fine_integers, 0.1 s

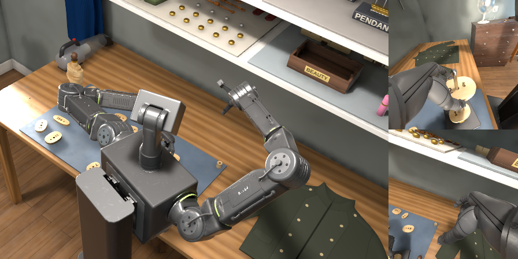R 440 54 552, -6 40 -91, 99 15 0, 51, tips 13 -4 104, 13 83 105, 5 37 62, -9 33 55, -18 32 50. L 288 216 246, -45 -31 -84, -59 81 1, 34, tips 13 -8 105, 12 -72 105, 5 -38 52, -8 -36 47, -18 -35 42. Base. Camera -525 -700 1596, 52 49 -70, 76 -64 11
44012,5418,55167,-18221,-21230,-3856,5132,1293,-409,10442,1300,8281,10501,472,3687,6207,-861,3337,5549,-1837,3229,5030,28799,21584,24609,7998,-24514,2253,3413,1266,-797,10465,1231,-7153,10524,511,-3788,5227,-813,-3591,4690,-1824,-3491,4242,0,0,0

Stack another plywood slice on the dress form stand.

44026,5417,55172,-18214,-21228,-3875,5181,1276,-398,10465,1296,8203,10536,471,3686,6197,-862,3340,5529,-1819,3229,5027,28888,21538,19488,8030,-24537,2241,1947,1447,-3066,10162,1438,-4943,10224,511,-3789,5220,-819,-3604,4669,-1783,-3454,4276,-15,14,1
